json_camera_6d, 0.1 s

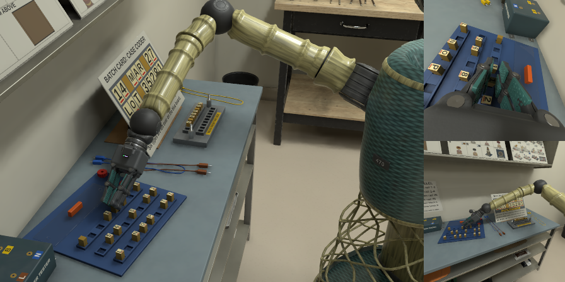R -264 157 1425, -34 89 -30, -91 -23 36, 15. Base. Camera 939, 1 -85 -52
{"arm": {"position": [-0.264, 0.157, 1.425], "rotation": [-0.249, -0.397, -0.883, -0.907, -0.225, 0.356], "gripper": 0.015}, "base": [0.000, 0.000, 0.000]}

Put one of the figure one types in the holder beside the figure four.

{"arm": {"position": [-0.263, 0.136, 1.416], "rotation": [-0.247, -0.396, -0.884, -0.907, -0.227, 0.355], "gripper": 0.008}, "base": [0.000, 0.000, 0.000]}
